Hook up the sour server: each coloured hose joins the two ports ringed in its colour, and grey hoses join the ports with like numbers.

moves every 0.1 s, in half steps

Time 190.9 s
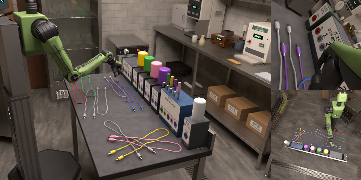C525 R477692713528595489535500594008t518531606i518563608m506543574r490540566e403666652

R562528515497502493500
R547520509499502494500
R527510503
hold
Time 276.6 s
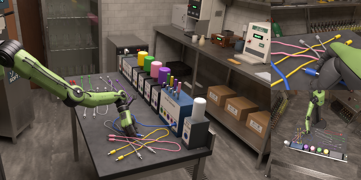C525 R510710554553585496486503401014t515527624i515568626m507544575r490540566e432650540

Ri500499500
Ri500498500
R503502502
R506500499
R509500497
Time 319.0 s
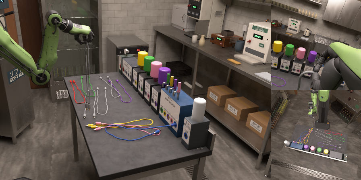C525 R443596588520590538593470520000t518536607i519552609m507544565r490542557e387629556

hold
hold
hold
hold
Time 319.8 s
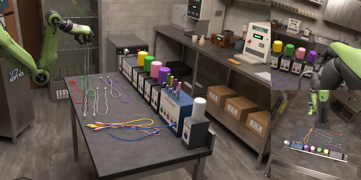C525 R443596588520590538593470520000t518536607i519552609m507544565r490542557e387629556

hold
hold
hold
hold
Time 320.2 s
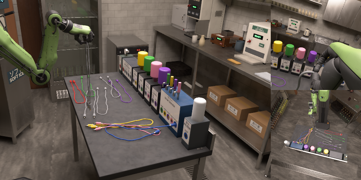C525 R443596588520590538593470520000t518536607i519552609m507544565r490542557e387629556

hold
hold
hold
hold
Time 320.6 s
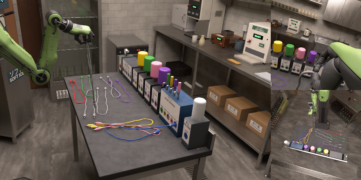C525 R443596588520590538593470520000t518536607i519552609m507544565r490542557e387629556

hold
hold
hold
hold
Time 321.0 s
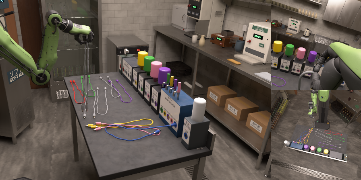C525 R443596588520590538593470520000t518536607i519552609m507544565r490542557e387629556

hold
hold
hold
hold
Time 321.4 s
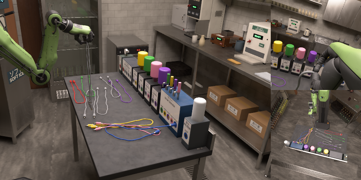C525 R443596588520590538593470520000t518536607i519552609m507544565r490542557e387629556

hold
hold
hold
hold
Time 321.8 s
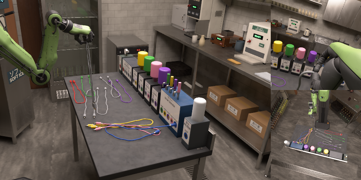C525 R443596588520590538593470520000t518536607i519552609m507544565r490542557e387629556

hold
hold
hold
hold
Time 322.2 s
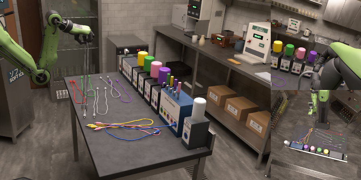C525 R443596588520590538593470520000t518536607i519552609m507544565r490542557e387629556

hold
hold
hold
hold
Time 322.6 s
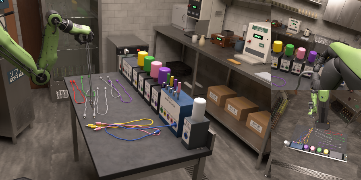C525 R443596588520590538593470520000t518536607i519552609m507544565r490542557e387629556

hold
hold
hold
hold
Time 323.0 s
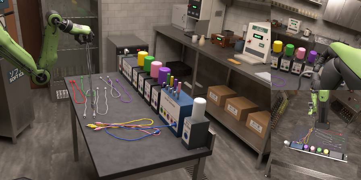C525 R443596588520590538593470520000t518536607i519552609m507544565r490542557e387629556

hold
R503500502497498501500
R507500504
R513498509494496501500
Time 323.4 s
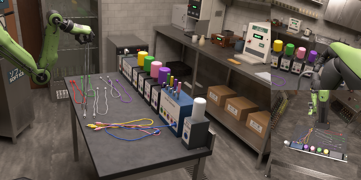C525 R443596589520591537593471521000t518536607i519552609m507544565r490542557e388628556

R521498512492494502500
R528498516490492501500
R533500519487492501500
R542498523486490503500
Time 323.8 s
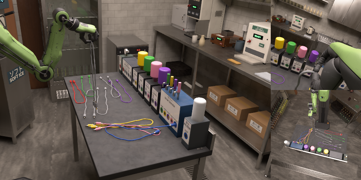C525 R448596591518593532592473527000t518536607i519552609m507544565r490542557e392624558

R549498528485490504500
R556498532486492507500
R563498535487494508500
R571498538487494508500
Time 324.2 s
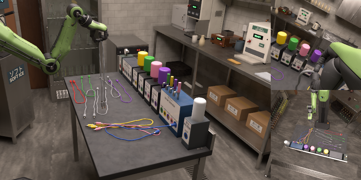C525 R461596598510597521591483537000t518536607i519552609m507544565r490542557e400615561

R576498541489496509500
R582498542494498506500
R586498545497500501500
R586498545499500497500
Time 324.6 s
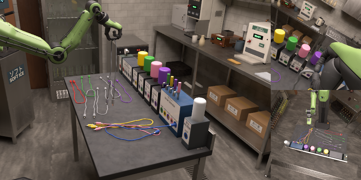C525 R478596608504599515591490540000t518536607i519552609m507544565r490542557e409601565

R585498542503502492500
R582498540505502489500
R577500539506502487500
R571500535509502482500
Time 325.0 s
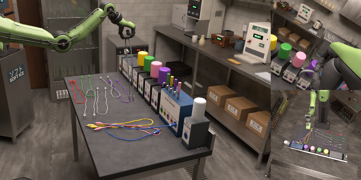C525 R494596616509598516591486539000t518536607i519552609m507544565r490542557e414587567

R561500531512502479500
R553500525513502477500
R548498522514502478500
R540500519514502478500
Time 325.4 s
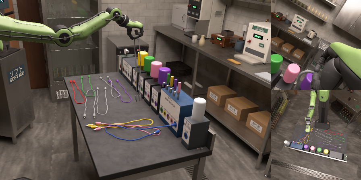C525 R508596622522595523588470536000t518536607i519552609m507544565r490542557e416582567

R534500518512502479500
R527502513508500484500
R519498510508500488500
R511500505506500492500
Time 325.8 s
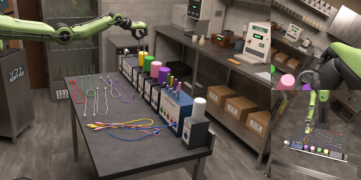C525 R516596626536588530583455533000t518536607i519552609m507544565r490542557e416580567

R505504503
R495522497497500505500
R482542491490500515500
R467554485485498523500
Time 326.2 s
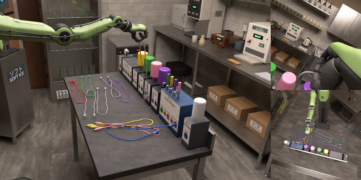C525 R514601626532590528585459534000t518536607i519552609m507544565r490542557e416581567

R457554481482498527500
R449552476482498531500t500505497
R441552473481498533500
R438552471481498533500t500506497
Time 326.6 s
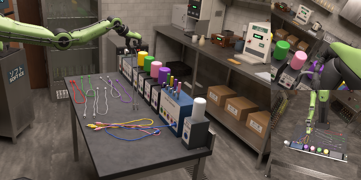C525 R503613620511598516591484539000t518536607i519552609m507544565r490542557e414587566

R436556470482498531500
R436562470483496529500
R434566469484496528500
R434566469487498523500
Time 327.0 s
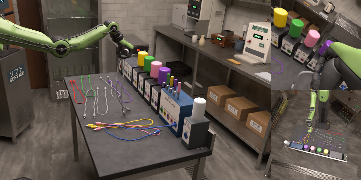C525 R488627613488599504590509542000t518536607i519552609m507544565r490542557e411597565

R436566470493498517500
R436568470495500511500
R434572469498500506500
R436572470502500501500t500505498
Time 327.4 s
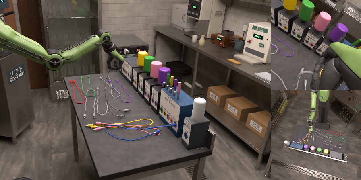C525 R473642606480598500589518542000t518536607i519552609m507544565r490542557e401614561

R438572471503500499500t500504498i500496497m500500501r500500501
R438572471502500497500m500500502r500499502
R438574471502500497500
R439576472502500497500m500500502r500500502
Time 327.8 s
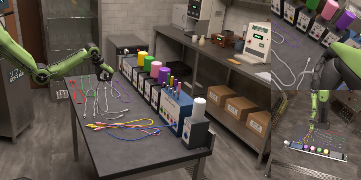C525 R459658600482598503589516542000t517536607i519552609m507544566r490541559e386630555

R442576471502502497500
R442578471502502497500r500500501
R442578471502500497500m500500501
R441578473
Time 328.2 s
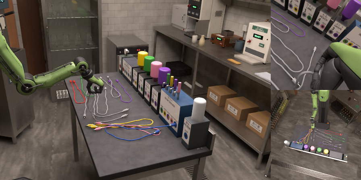C525 R447675593484599505590512542000t517536607i519552609m507544567r490542560e369640547

R441578473501502498500
R441576473502502497500
R442574471
R444570472501500496500
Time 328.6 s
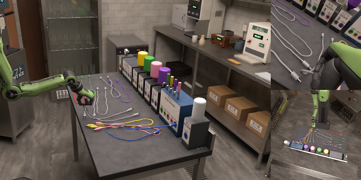C525 R434692588486599506591510541000t517536607i519552609m507544568r490542560e354645541

R453562476
R463550483502502494500
R474536488503502492500
R486520493
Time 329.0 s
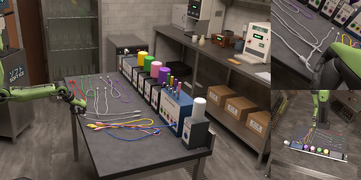C525 R426703584491599507591505541000t517537607i519552609m507544568r490542560e343646536

hold
hold
hold
hold
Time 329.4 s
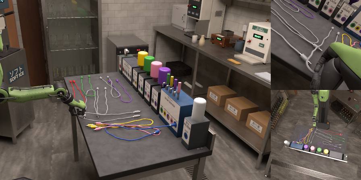C525 R425704583491599508591505541000t517536607i519552609m507544568r490542560e343646536

Ri501497497
Rt500498500i500503499m500500502r500499502
Rt499488502i498516500r500499504
Rt498481501i497523500m500500502r500499505
Rt498485499i498520499m500500502
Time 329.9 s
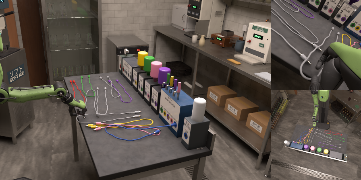C525 R425704583491599508591505541015t516526608i517567609m507544570r490540564e343646536

Rt499490499i499510499m499500505r500500502
Rt500496499
hold
hold
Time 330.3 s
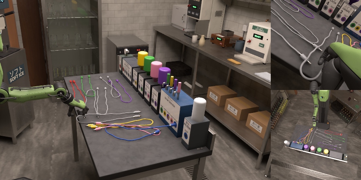C525 R425704583491599508591505541029t516517607i516577608m506544575r490540566e343646536

hold
R502480501
R502458501502502501500
R503440502502502504500
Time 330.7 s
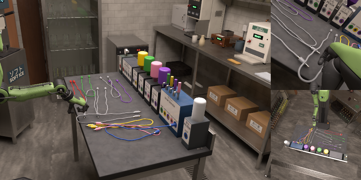C525 R425698583491599508592505540029t516517607i516577608m506544575r490540566e342646536

R502432501502502504500
R502430501501504506500
R500434500503504507500
R500446500501504506500
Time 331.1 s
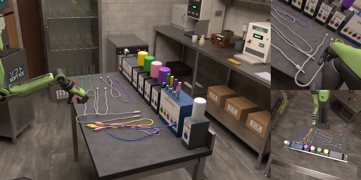C525 R425683583487599510592508537029t516517607i516577608m506544575r490540566e344646537

R497460498501504506500
R498478499
R500492500
hold
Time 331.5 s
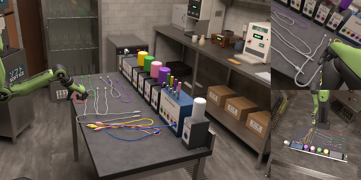C525 R425679583486598511593510536029t516517607i516577608m506544575r490540566e345646538

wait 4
R500502500
hold
hold
hold
Rt500499501i499502502
Rt501495508i498507510
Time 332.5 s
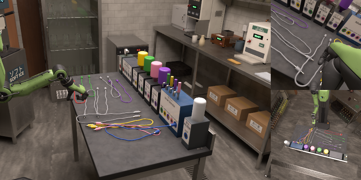C525 R425679583486598511593510536029t516516607i516577608m506544575r490540566e345646538

Rt501487515i498517516
Rt500478515i500521513
Rt500479508i501516506
Rt500486501i501510500
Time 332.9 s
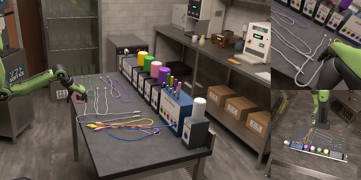C525 R425679583486598511593510536063t516494624i515602625m506544575r490540566e345646538

Rt499493499
hold
hold
hold
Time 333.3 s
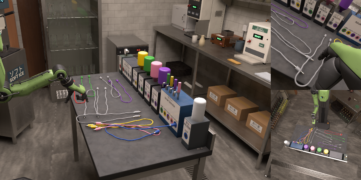C525 R425679583486598511593510536072t516487623i515606624m506544575r490540566e345646538

R500496500t499503501i500497501
R503476499t499511502i500486502
R504452501502502501500t500514501i500483501
R506432499501504503500t500512500i500487500
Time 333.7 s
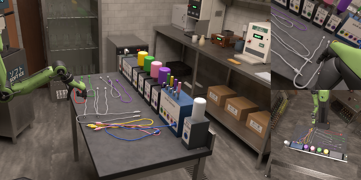C525 R426672583485598512593510535052t515500625i515590625m506544575r490540566e347646539

R506418499502502504500t500509500i500489500
R503412499502502504500t500512500i500487500
R499414497502504504500t500513500i500488500
R498424496t500510500i500488500
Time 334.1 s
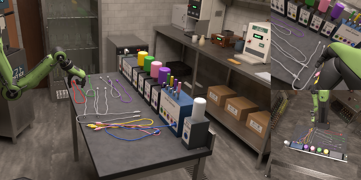C525 R426653583484598513594511533031t515514625i515576625m506544575r490540566e355645542

R497438498502502501500t500509500i500495500
R498464499t500509500i500495500
Rt500501499i500495499m500500499
Rt500501500i500498500m501500500
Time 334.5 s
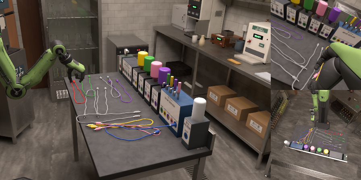C525 R426647582483598514594511532020t515521624i515569625m506544574r490540566e360643544

R499500502t500502500i500498500
Rt501508499i501495499m500500498r500500498
Rt500501500i500499500m499500500r500500501
R500500500t500501500i499502500r500500501 B501500503
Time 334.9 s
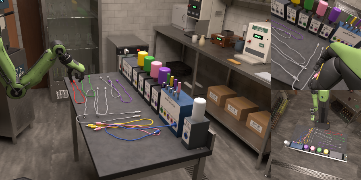C525 R426647582483598514594511533016t515525624i516567625m506543573r490540566e360643545

Rm500500501r500500501 B504500511
B509500523
B513500536
B517501547
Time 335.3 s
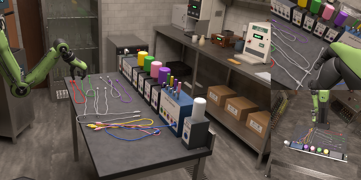C525 R427646593482598513591511540017t515525624i515569625m506544574r490540566e364643549

R502502504 B521501557
B524501564
B526502570
R499500502 B528502576
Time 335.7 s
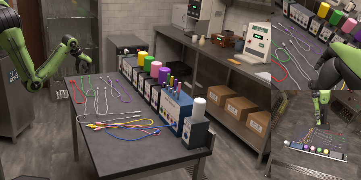C525 R427647621480598509581511557017t515525624i515569625m506544574r490540566e373643564

B529502577
B529502578
B529502578
B528502573
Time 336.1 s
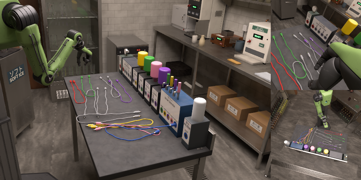C525 R420647653478598504566512574017t515525624i515569625m506544574r490540566e381643586

B526502567
B523502561
B519502552
R498498499500500500500 B515501540
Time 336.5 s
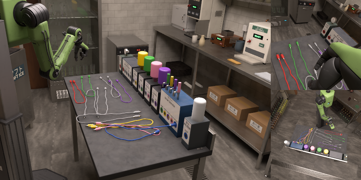C525 R410647677478598500552512585017t515525624i515569625m506544574r490540566e383643604

B511501528
B507501517
R501500496 B503501507
hold
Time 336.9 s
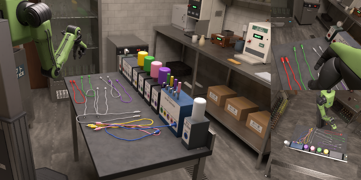C525 R407647682478598499548512587017t515525624i515569625m506544574r490540566e384643610

hold
hold
hold
hold
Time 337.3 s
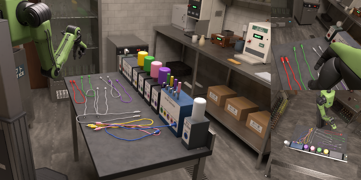C525 R407647681478598499548512587017t515525624i515569625m506544574r490540566e384643609

R500504500
R500514500e500514500
R500528500e502530501
R500538500e502540501
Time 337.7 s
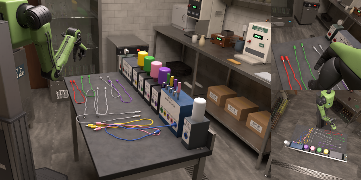C525 R407651681478598499548512587017t515525624i515569625m506544574r490540566e383647609

R500548500e498544496
R500550500e499544494
R500548500e498544496
R500542500e501542498
